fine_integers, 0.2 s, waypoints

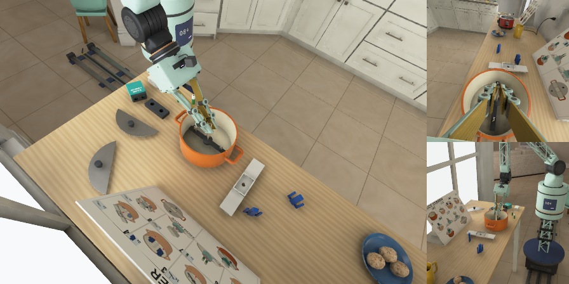R 598 -397 983, 71 0 -70, -1 -100 0, 11. Base. Camera 794 -729 1539, -23 45 -86, 78 61 12
59762,-39749,98348,28980,-106,12102,1064,0,0,0

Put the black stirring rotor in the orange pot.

59721,-39777,97494,28990,-129,12046,2,16,2,0
